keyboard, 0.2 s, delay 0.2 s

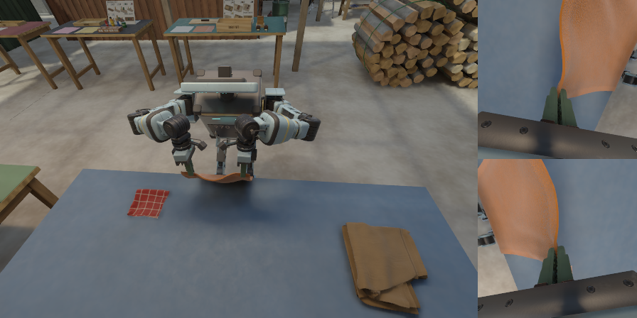R -219 665 575, 8 98 -19, -8 -18 -98, 3. L -7 668 563, -9 98 -20, 8 20 98, 2. Base. Camera 1736, -3 72 69, 100 4 0

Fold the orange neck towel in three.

R> a2 r1 s23 k2 z3 L> a2 r2 s22 k2 x2
